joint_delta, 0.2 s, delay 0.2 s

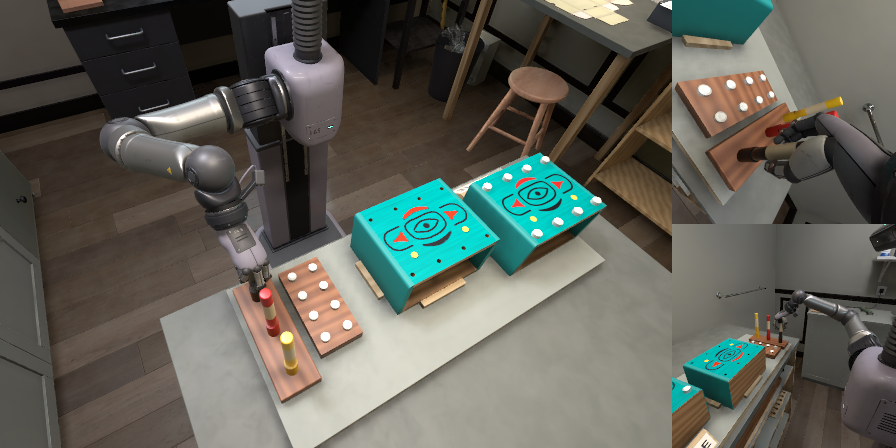R joints 131 83 72 110 -95 -79 15, 466 -326 133, -3 -15 -99, 98 17 -5, 21, tips 12 22 105, 20 56 105, 6 55 105, -8 36 47. Torso joints 708. Base. Camera 800 -374 708, -50 33 -80, 49 87 4

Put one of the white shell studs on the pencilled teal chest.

R500499500499501499500511t501494499i500506500m500507500r500498507 B500500500
